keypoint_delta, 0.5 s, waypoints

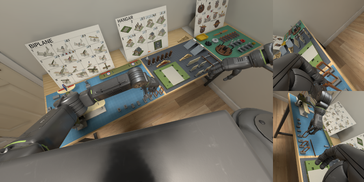R 383 378 275, 0 100 0, -95 0 30, 50, tips 13 8 104, 20 70 105, 5 70 105, -8 34 55, -18 33 50. L 92 515 278, 0 100 0, -88 0 -47, 0, tips 11 -32 105, 20 -42 106, 5 -46 105, -8 -34 48, -18 -34 44. Base. Head -12 62. Camera 1423, 0 88 47, 100 0 0

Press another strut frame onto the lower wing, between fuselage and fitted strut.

R500500500504500499496500502t500500500i500500500m500500500r500500499l500500500 L500496500501499500501499500t504487495i500504498m500505497r500499499l500499499 B500500500
